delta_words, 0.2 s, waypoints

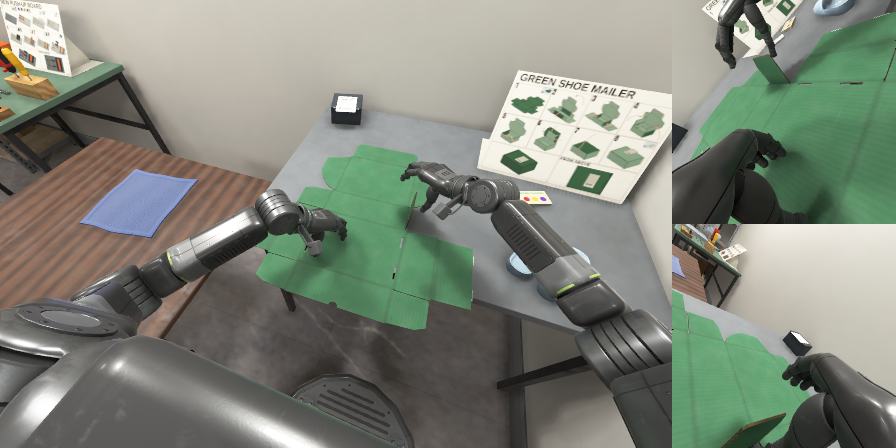R 209 525 513, -19 92 35, -45 -40 80, 85, tips 15 -3 125, 21 96 125, 4 96 125, -12 97 122, -28 98 106. L -27 600 396, 0 100 0, -79 0 -61, 76, tips 15 -7 125, 21 -94 125, 3 -102 127, -12 -95 122, -27 -94 107. Base. Head 20 51. Camera 624, -1 79 61, 100 1 0

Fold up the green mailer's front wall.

R right 16 up 5 near 30 tipnear 2 cw 3 tipright 1 close 1t500500500i500500500m500500500r500500500l500499500 L right 3 up 20 away 5 cw 1 open 5t500507499i500500500m501504499r500500500l500498499 B500500500 E501499
